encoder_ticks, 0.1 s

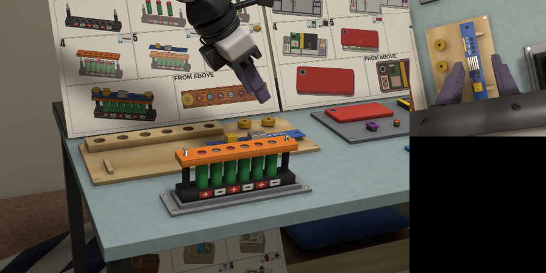R joints -58 102 91 103 98 61 -39, 852 25 116, 51 -11 -85, -21 -98 0, 38. Torso joints 617. Base. Camera 297 -695 438, 49 77 -41, 85 -53 1
1393,3205,3079,3221,3162,2742,1608,38,617,0,0,2048

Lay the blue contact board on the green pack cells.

1397,3192,3090,3186,3169,2729,1636,38,617,0,0,2048
